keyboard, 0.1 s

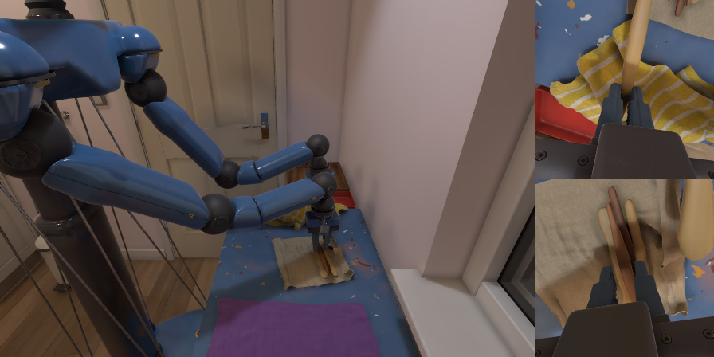R 140 632 684, 0 100 0, 100 0 9, 23. L 169 579 855, 10 100 1, -99 10 -12, 11. Base. Camera 1504, -2 48 87, 100 5 0

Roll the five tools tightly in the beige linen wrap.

R> d3 r2 s5 z2 L> a3 f3 s11 x3
